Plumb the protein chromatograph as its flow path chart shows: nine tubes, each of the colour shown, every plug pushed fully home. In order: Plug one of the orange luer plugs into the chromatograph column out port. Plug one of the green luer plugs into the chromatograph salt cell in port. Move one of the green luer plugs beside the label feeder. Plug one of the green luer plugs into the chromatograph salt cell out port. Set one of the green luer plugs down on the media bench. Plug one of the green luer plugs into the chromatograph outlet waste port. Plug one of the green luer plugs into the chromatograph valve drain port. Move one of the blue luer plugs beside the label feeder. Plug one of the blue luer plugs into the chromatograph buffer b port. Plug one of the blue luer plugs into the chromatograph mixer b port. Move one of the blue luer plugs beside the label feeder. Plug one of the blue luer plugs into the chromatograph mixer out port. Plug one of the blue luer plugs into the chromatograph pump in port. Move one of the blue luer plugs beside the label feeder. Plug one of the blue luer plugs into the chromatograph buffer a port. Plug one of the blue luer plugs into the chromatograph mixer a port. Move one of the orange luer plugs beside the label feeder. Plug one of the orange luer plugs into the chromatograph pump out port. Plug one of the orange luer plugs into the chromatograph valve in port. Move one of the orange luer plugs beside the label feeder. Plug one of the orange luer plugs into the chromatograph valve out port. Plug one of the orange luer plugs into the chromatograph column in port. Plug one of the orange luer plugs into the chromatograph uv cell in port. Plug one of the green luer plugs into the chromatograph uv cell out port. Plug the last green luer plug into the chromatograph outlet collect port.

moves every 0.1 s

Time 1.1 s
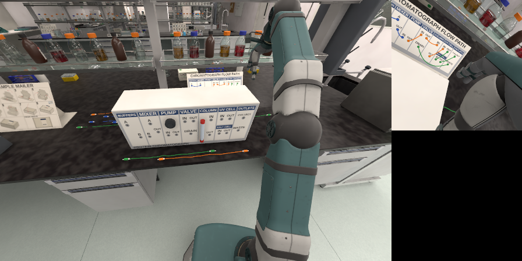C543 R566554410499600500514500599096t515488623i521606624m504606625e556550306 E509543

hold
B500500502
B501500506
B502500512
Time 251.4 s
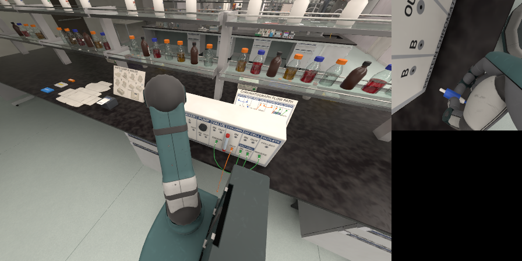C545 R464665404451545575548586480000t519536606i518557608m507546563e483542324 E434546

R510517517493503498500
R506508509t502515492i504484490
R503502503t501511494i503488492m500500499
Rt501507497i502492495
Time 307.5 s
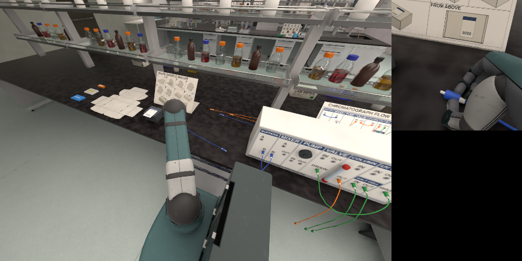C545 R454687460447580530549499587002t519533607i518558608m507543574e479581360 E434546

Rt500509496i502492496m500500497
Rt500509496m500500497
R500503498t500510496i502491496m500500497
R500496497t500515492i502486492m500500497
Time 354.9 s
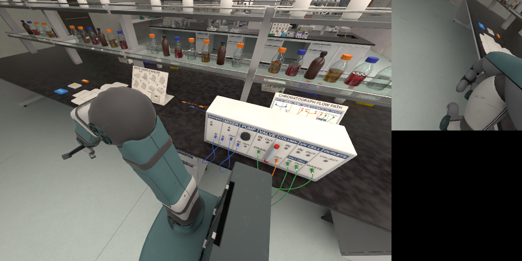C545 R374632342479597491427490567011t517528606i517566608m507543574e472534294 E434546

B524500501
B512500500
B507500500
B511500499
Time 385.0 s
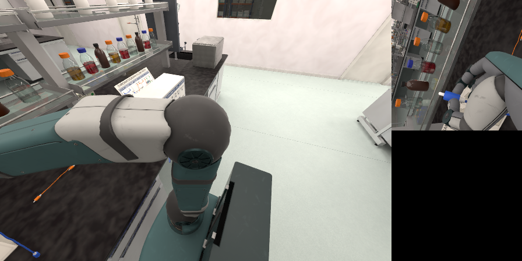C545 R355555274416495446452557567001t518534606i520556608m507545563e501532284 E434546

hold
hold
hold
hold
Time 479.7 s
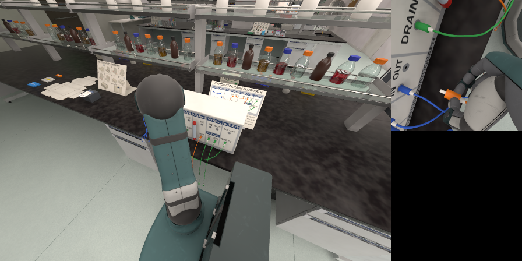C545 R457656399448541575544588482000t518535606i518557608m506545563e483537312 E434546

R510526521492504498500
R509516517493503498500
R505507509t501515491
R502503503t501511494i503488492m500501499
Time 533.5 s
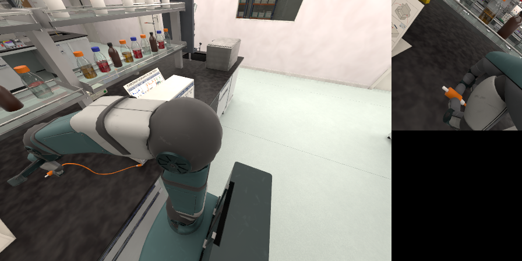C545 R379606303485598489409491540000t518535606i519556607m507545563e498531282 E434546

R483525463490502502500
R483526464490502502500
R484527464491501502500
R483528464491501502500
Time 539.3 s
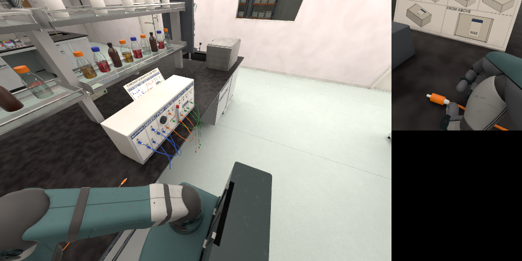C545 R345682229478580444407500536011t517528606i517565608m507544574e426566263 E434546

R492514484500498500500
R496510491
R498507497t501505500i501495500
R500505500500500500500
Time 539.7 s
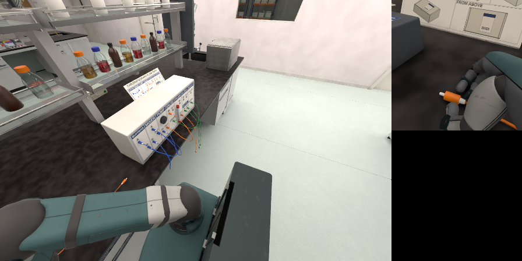C545 R342687223479580443406500534010t517528606i518565608m507544574e423571260 E434546

R501505500i500495500
R501505500i500495500
Rt499502500i500495500
Rt499502500
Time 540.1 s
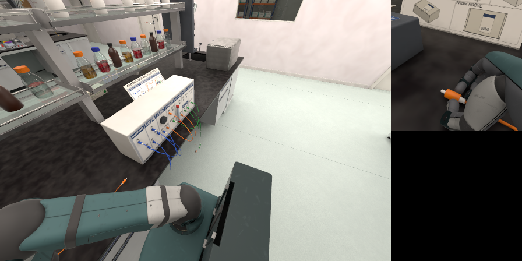C545 R342687223479580443406499534004t519533606i518560608m507544574e423571260 E434546

Rt499503500i500495500
Rt499498500i500499500
Rt499502499i500497499m500500499
Rt500506497i501494497m500500497
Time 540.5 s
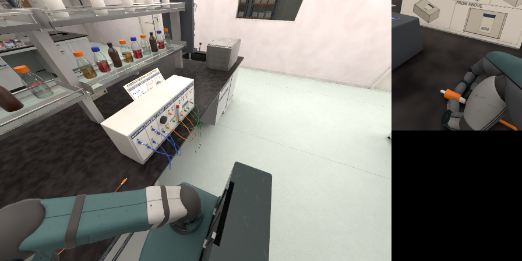C545 R342687223479580443406499534003t519533606i518559607m507544574e423571260 E434546

Rt500508496i502492496
Rm500500497
Rt500507497m500500497
R501502500t500509496i501491496m500500497
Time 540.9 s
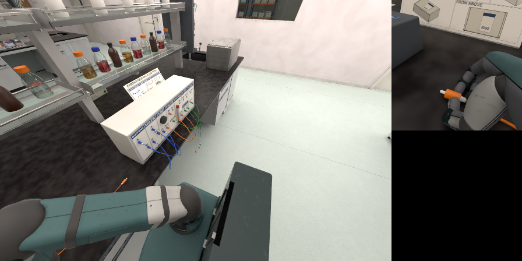C545 R342687223479580443406500534001t519535605i519558607m507544570e423572260 E434546

R501495501t501514493i502486492m500500497
R502485504499501500500t501516492i502484491m500500497
R504470508496504501500t502515492i503485491m500500497
R506460511493506502500t501511495i502489494m500500497
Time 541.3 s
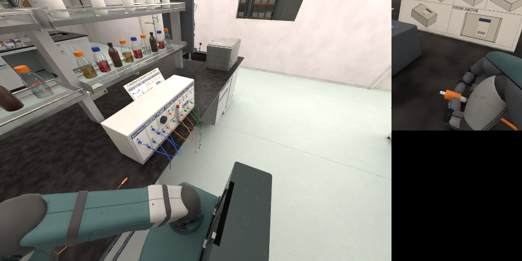C545 R343681225478578442407500536000t518536605i519557607m507544566e426566262 E434546

R507455514491508502500t501507497i501492496m500500497
R508453516488510502500t501509496i502491495m500500497
R509453517486511502500t501511495i502489494m500501498
R510454517486511503500t502513493i503487492
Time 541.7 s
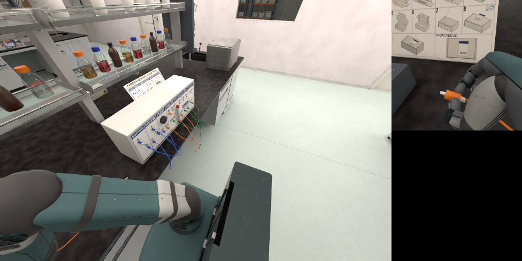C545 R346661231466567434413504549000t517535606i518557608m507544563e437553268 E434546

R510455517486511503500t502514492i503486491
R510455517486511503500t502516491i503484490
R510454519486510503500t502517490
R510453520486510503500
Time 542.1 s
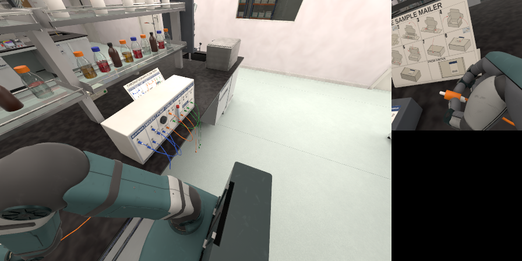C545 R350640239453551428421512561001t517536606i519557608m507545563e450543273 E434546

R511453521486510502500i503483489
R512454522486510502500
R512454522487509503500
R511454522488509503500
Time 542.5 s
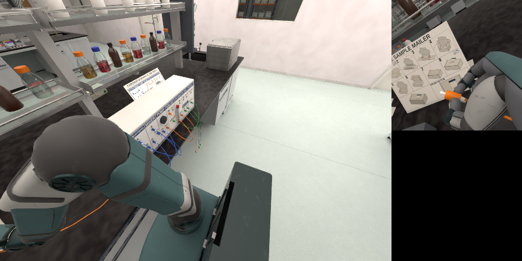C545 R354620248440534427430523568000t517536606i518557608m507545563e467535279 E434546

R511454523488509502500
R512455524488509502500
R512454524489508503500
R511454523489508502500
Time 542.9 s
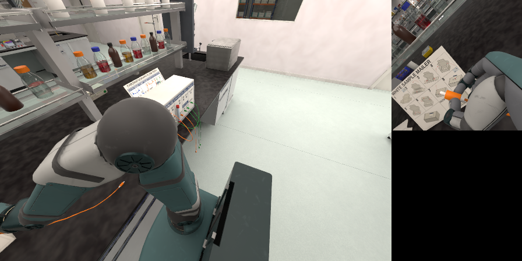C545 R359599258430519431438533571000t517536606i518557608m507545563e485531283 E434546

R508454522489508502500
R505452521489508502500
R500451519488507502500
R497450516488507501500
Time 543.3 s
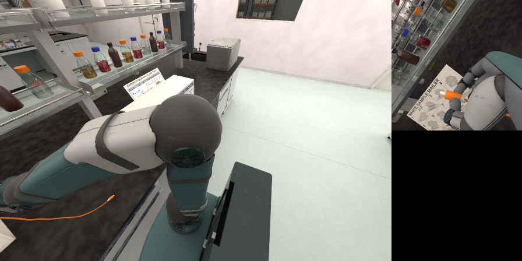C545 R361578267422506437445544571000t517536606i518557608m507545563e499532284 E434546

R492452513489506500500
R490455511490505500500
R490464508491504501500
R492473505493503501500
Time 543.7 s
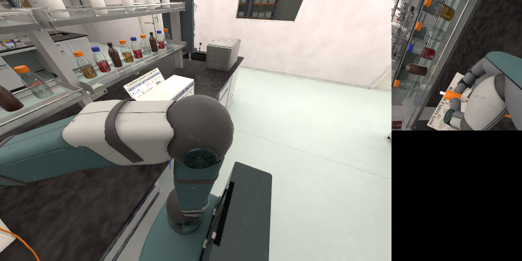C545 R357559272418496443450554568000t517536606i518557608m507545563e502532284 E434546

R495486503
Rt503515491i503485490
Rt503513493i503487492
Rt502509495i502490494m500501499
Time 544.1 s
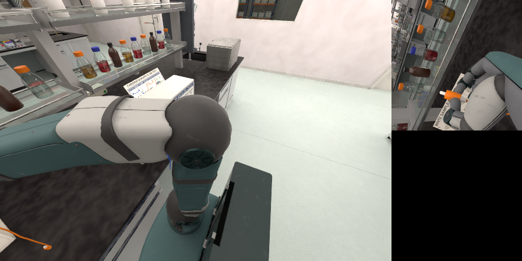C545 R356556272417494444451556567001t517536606i519557608m507545563e501532284 E434546

Rt501507497i501492496
hold
hold
hold
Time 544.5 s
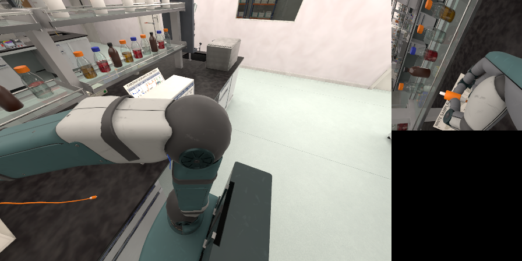C545 R356556272417494444451556567001t517535606i518557608m507546562e501532284 E434546

hold
hold
hold
hold
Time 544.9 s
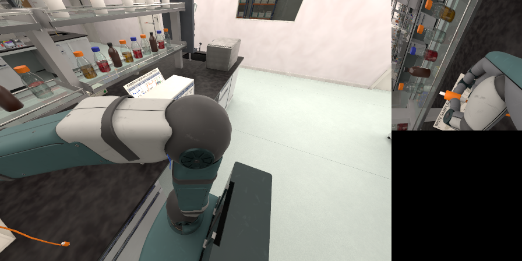C545 R356556272417494444451556567001t517535606i518557608m507546562e501532284 E434546

hold
hold
hold
hold
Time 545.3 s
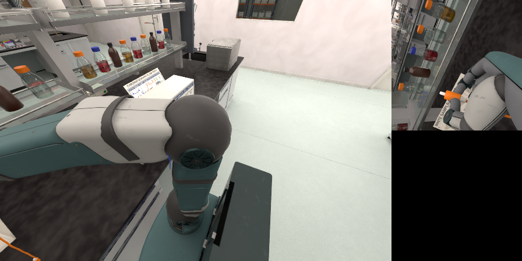C545 R356556272417494444451556567001t517535606i518557608m507546562e501532284 E434546

B500500504
B499500510
B499500518
B499500525
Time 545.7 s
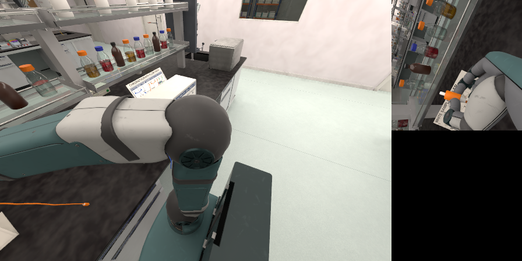C545 R356556272417494444451556567001t517535606i518557608m507546562e502532284 E434546

R500499500 B499500532
B498500538
R500500499 B498500544
B498500549
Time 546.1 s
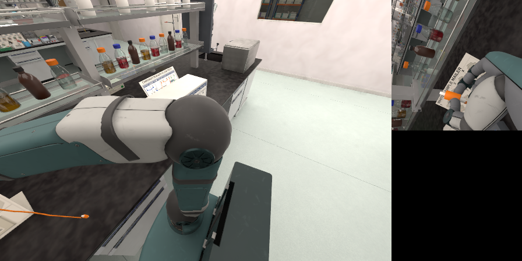C545 R356556272417494444451556567001t517535606i518557608m507546562e501532284 E434546

R500500499500500499500 B498500555
B497500560
B497500565
B497500569
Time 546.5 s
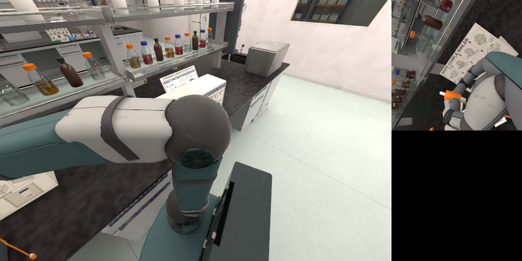C545 R356556272417495444451556567001t517535606i518557608m507546562e501532284 E434546

B496500573
B496500577
B496500580
B496500582
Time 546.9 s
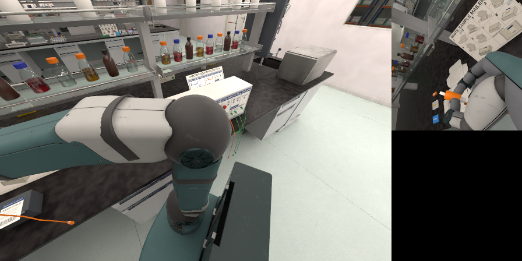C545 R356556272417495444451556567001t517535606i518557608m507546562e501532284 E434546

R500500500 B496500584
B496500586
B496500587
B496500587
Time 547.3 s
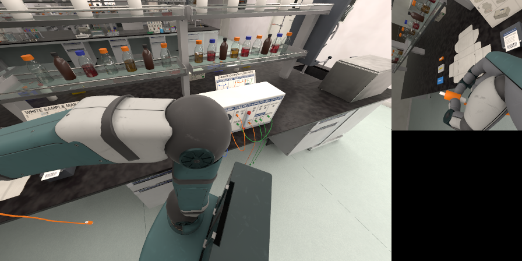C545 R356556272417495444451556567001t517535606i518557608m507546562e501532284 E434546

B496500586
B496500586
B496500584
B496500583
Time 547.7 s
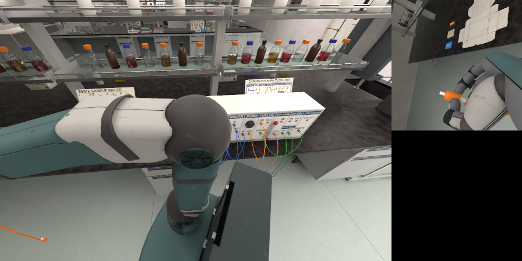C545 R356556272417495444451556567001t517535606i518557608m507546562e501532284 E434546

B496500580
B496500577
B497500573
B497500569
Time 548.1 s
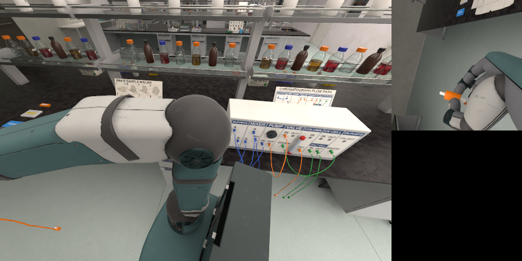C545 R356556272417495444451556567001t517535606i518557608m507546562e501532284 E434546

B497500565
B497500560
B497500555
B497500549
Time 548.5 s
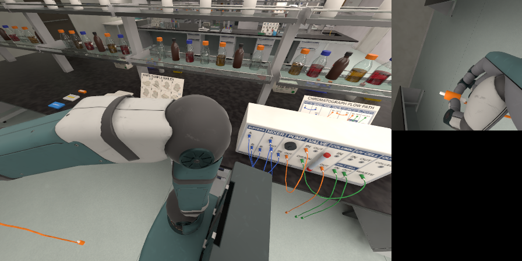C545 R356556272417495444451556567001t517535606i518557608m507546562e501532284 E434546

R500500501 B498500543
B498500537
B498500531
B499500524
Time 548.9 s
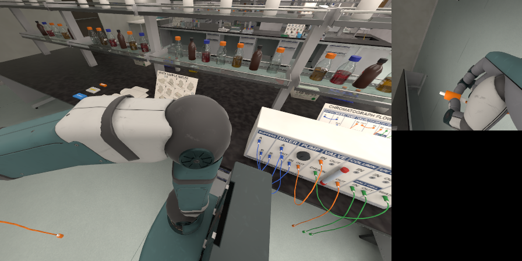C545 R356556272417495444452556567001t517535606i518557608m507546562e501532284 E434546

B499500517
R499500501 B499500510
R500500501
hold
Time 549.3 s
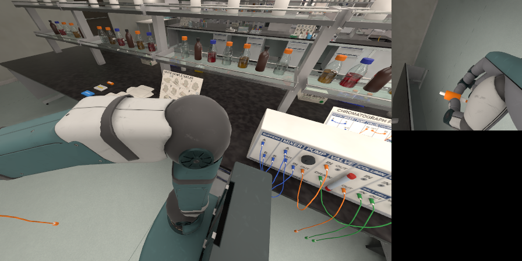C545 R356556272417495444452556567001t517535606i518557608m507546562e501532284 E434546

hold
hold
hold
hold
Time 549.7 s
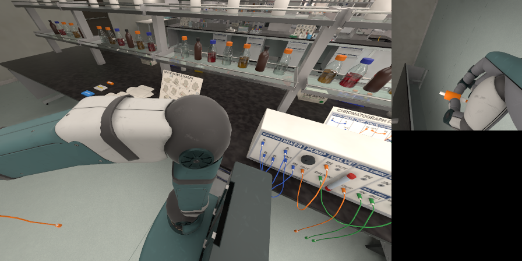C545 R356556272417495444452556567001t517535606i518557608m507546562e501532284 E434546

hold
hold
B499500500
B493500500
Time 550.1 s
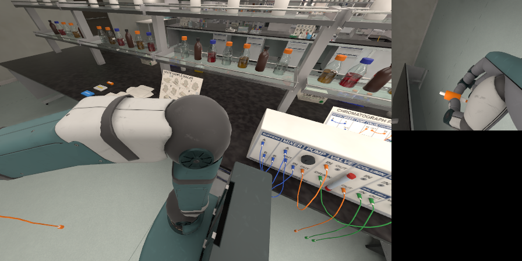C545 R356556272417495444452556567001t517535606i518557608m507546562e501532284 E434546

B483500498
B473500497
B464500497
B456500496
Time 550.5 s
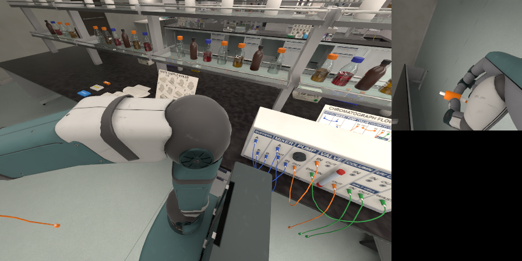C545 R356556272417495444452556567001t517535606i518557608m507546562e502532284 E434546

B448500494
B441500492
B436500492
B433500491
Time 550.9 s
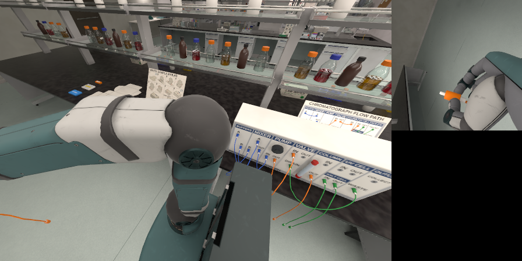C545 R356556272417495444452556567001t517535606i518557608m507546562e501532284 E434546

B431501490
B430501489
B431501491
B433500492
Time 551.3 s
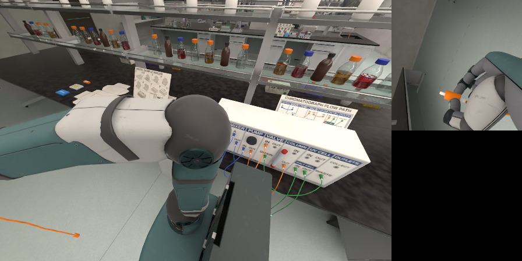C545 R356556272417495444452556567001t517535606i518557608m507546562e501532284 E434546

B436500492
B442500492
B448500492
B456500494
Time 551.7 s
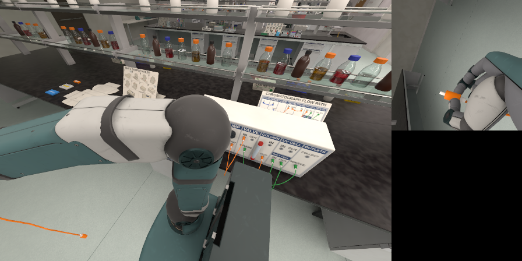C545 R356556272417495444452556567001t517535606i518557608m507546562e501532284 E434546

B464500494
B474500496
B484500498
B493500499
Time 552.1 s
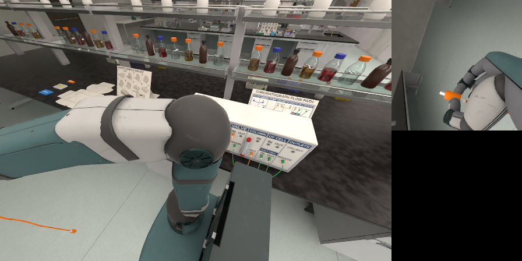C545 R356556272417495444452556567001t517535606i518557608m507546562e501532284 E434546

B494500500
B487500501
B476500502
B467500502
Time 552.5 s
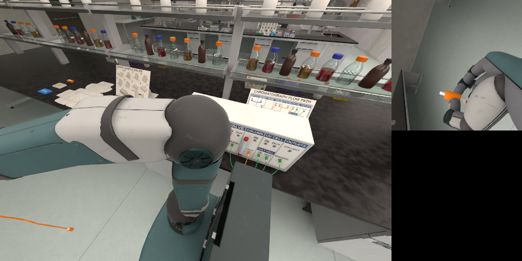C545 R356556272417495444452556567001t517535606i518557608m507546562e502532284 E434546

B458500502
B450500503
B444500503
B439500504
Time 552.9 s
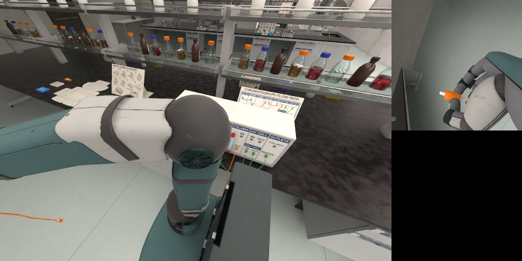C545 R356556272417495444452556567001t517535606i518557608m507546562e501532284 E434546

B434500504
B431500505
B430500505
B430500505
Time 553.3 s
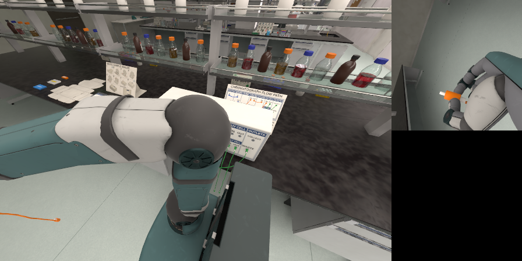C545 R356556272417495444452556567001t517535606i518557608m507546562e505532283 E434546

B432500504
B436500504
B440500504
B446500503
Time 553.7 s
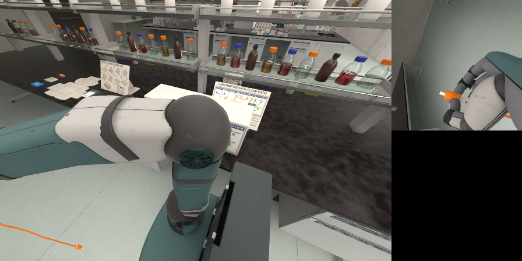C545 R356556272417495444452556567001t517535606i518557608m507546562e501532284 E434546

B453500503
B461500502
B470500502
B479500501
